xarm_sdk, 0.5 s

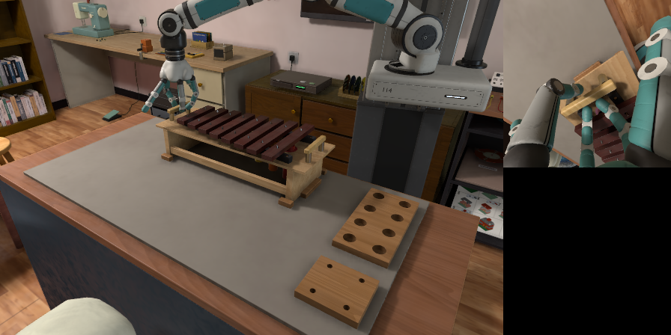R 326 -670 160, 0 0 -100, 23 97 0, 31, tips 0 -23 146, 113 -36 129, 14 19 147, -13 19 146, -113 -36 129. Base. Camera 1286 -54 571, -81 -31 -50, -36 93 0
arm.set_servo_cartesian([326.0, -670.1, 159.8, -179.8, -0.1, 166.5])
arm.set_gripper_position(164)
arm.move_thumb(0.0, -23.2, 146.3)
arm.move_index(113.2, -36.5, 128.9)
arm.move_middle(13.7, 18.9, 146.6)
arm.move_ring(-13.4, 18.9, 146.2)
arm.move_little(-113.0, -36.5, 129.0)
base.move(0.0, 0.0, 0.0)

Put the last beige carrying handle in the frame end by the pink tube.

arm.set_servo_cartesian([326.1, -670.1, 159.6, -179.8, 0.0, 166.5])
arm.set_gripper_position(90)
arm.move_thumb(0.0, -15.8, 146.3)
arm.move_index(113.3, -36.4, 129.1)
arm.move_middle(8.6, 12.0, 146.8)
arm.move_ring(-10.0, 12.8, 146.3)
arm.move_little(-113.4, -36.8, 128.6)
base.move(-0.1, -0.1, 0.0)
